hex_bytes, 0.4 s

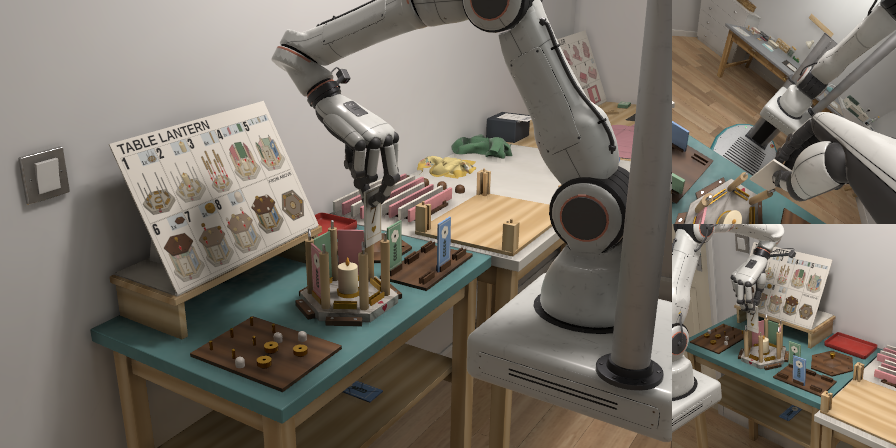R 53 476 1409, 3 100 -3, 80 -5 -60, 0, tips 21 56 176, 34 76 178, 9 77 177, -14 61 80, -31 59 75. Base. Camera 720, -1 35 94, 100 3 0

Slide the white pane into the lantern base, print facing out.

80B7FF8527E881381EFFF800800800800800800800800800800800800800800800800800800
